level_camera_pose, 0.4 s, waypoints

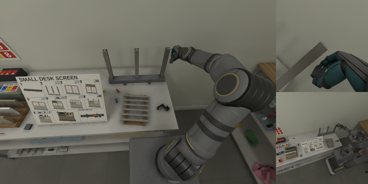R 228 470 629, -1 92 40, -5 -40 92, 27, tips 12 19 104, 18 58 105, 3 59 105. Base. Camera 694, 0 81 59, 100 0 0
R557617407499592540495460592027t500500500i500500500m500500500 B500500500

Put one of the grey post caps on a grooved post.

R555602408504600508496492600013t501508499i499495499m500498499 B501499500
